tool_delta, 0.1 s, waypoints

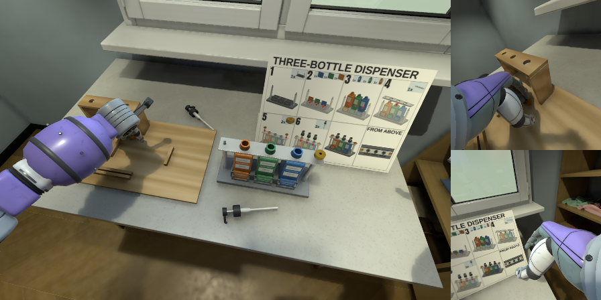R 465 330 237, -42 78 47, 74 0 68, 31, tips 15 15 124, 15 78 125, 6 43 74, -10 40 66. L -297 528 437, 12 97 19, 84 0 -54, 36, tips 15 -21 124, 24 -72 125, 7 -72 125, -10 -41 66. Base. Head 3 54. Camera 573, 0 81 58, 100 0 0

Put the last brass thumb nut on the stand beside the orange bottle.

R500500500500500500499m500500500r500500500 L496471518500501500500t500500500i500501500m500498501r500500500 B499500500 E500499
